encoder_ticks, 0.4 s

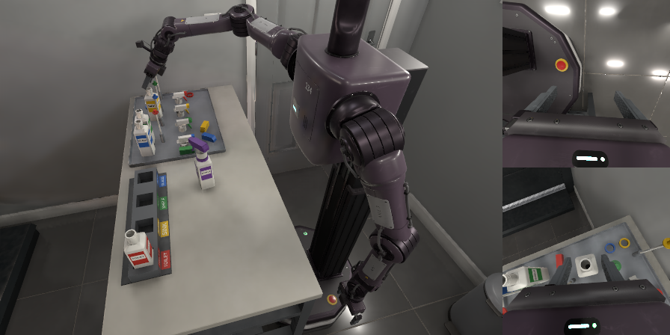R joints 109 66 -122 57 -46 10 -78, 628 -628 1042, 54 -14 -83, -26 -96 -1, 56. L joints -22 21 -58 35 8 -6 59, -58 280 445, -1 0 -100, 0 100 0, 110. Torso joints 779. Base. Camera 402 613 1625, -14 -71 -69, -98 20 0
3283,2803,656,2695,1520,2157,1164,56,1794,2285,1393,2444,2135,1982,2717,110,779,0,0,2048

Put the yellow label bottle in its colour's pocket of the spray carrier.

3284,2806,657,2704,1520,2151,1167,56,1794,2285,1393,2444,2135,1982,2717,110,779,0,0,2048
